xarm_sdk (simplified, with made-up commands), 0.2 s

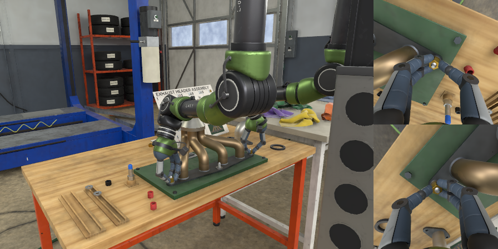R 401 -213 44, 10 11 -99, 59 80 15, 7, tips 0 -13 144, 12 11 145, -12 11 146. L 401 210 44, 3 -15 -99, -26 95 -16, 7, tips 0 12 144, 12 -12 147, -12 -11 146. Base. Camera -311 693 453, 76 -60 -25, -62 -78 -1
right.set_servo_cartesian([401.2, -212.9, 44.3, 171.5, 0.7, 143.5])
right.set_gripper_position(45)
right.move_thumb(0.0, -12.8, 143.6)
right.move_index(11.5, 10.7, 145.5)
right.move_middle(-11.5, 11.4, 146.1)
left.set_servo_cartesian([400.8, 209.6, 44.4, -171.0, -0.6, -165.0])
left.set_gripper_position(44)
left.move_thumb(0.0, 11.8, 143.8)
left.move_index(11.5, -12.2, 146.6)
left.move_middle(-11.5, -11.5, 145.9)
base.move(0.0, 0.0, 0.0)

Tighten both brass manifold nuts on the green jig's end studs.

right.set_servo_cartesian([399.4, -213.0, 45.7, 171.7, 0.3, 136.7])
right.set_gripper_position(0)
right.move_thumb(0.0, 13.3, 128.1)
right.move_index(11.5, -10.0, 135.0)
right.move_middle(-11.5, -10.9, 134.6)
left.set_servo_cartesian([402.1, 208.4, 45.8, -171.5, -0.3, -173.5])
left.set_gripper_position(0)
left.move_thumb(0.0, -14.3, 128.8)
left.move_index(11.5, 11.9, 134.2)
left.move_middle(-11.5, 9.6, 135.6)
base.move(0.0, -0.1, 0.0)
